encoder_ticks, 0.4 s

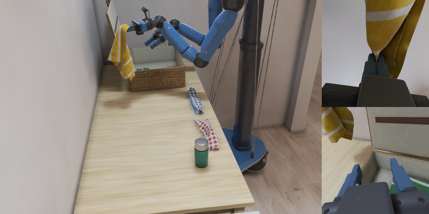R joints -2 -11 135 27 -63 -23, 511 -111 276, 81 43 -40, 47 -88 -1, 60. L joints -23 20 118 -51 -61 -149, 656 137 464, 94 35 -1, -35 94 0, 6. Torso joints 716. Base. Camera 569 1752 926, -5 -86 -52, -99 9 -6
2026,1925,3588,2354,1326,1785,60,1787,2278,3392,1464,1349,353,6,716,0,0,2048

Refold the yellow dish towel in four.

1935,1938,3506,2446,1473,1692,60,1786,2278,3393,1464,1349,353,7,716,0,0,2048
